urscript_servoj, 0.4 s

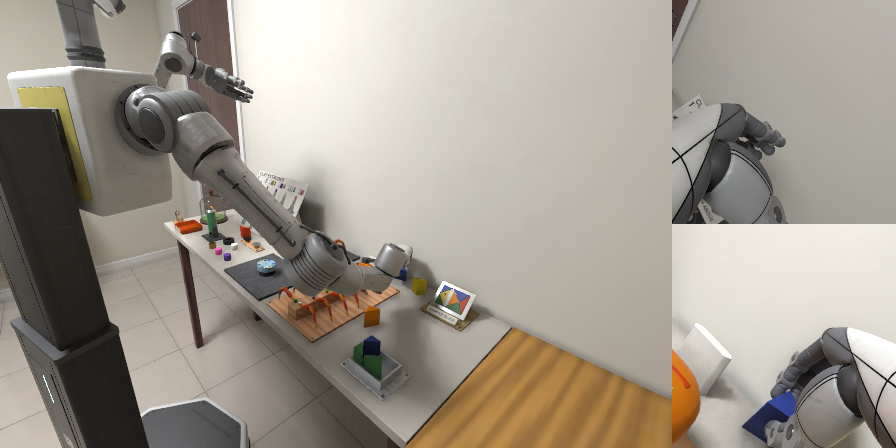R joints 8 47 -24 65 -21 6 71, 656 -524 37, 47 4 -88, 88 8 47, 21, tips 16 32 133, 25 68 135, 7 69 135, -11 43 69. L joints 69 53 -19 126 -123 90 -39, 573 70 633, 46 -84 -29, -79 -53 31, 104, tips 9 10 133, 25 -112 135, 6 -113 135, -11 -113 131. Torso joints 861. Base. Camera -318 -827 570, 81 47 -35, 51 -86 2
servoj([0.1389, 0.8160, -0.4207, 1.1340, -0.3735, 0.1031, 1.2465]) # right
rq_move(204) # right
set_thumb([0.016, 0.032, 0.133]) # right
set_index([0.025, 0.068, 0.135]) # right
set_middle([0.007, 0.069, 0.135]) # right
set_ring([-0.011, 0.043, 0.069]) # right
servoj([1.1977, 0.9317, -0.3234, 2.1932, -2.1501, 1.5723, -0.6894]) # left
rq_move(0) # left
set_thumb([0.009, 0.010, 0.133]) # left
set_index([0.025, -0.112, 0.135]) # left
set_middle([0.006, -0.113, 0.135]) # left
set_ring([-0.011, -0.113, 0.131]) # left
set_torso([0.861])
set_base([0.000, 0.000, 0.0000])

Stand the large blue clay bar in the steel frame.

servoj([0.0210, 0.9314, -0.4029, 1.1623, -0.3409, 0.3519, 1.2060]) # right
rq_move(244) # right
set_thumb([0.016, 0.040, 0.131]) # right
set_index([0.025, 0.064, 0.134]) # right
set_middle([0.007, 0.063, 0.133]) # right
set_ring([-0.011, 0.044, 0.064]) # right
set_base([0.000, 0.000, -0.0002])
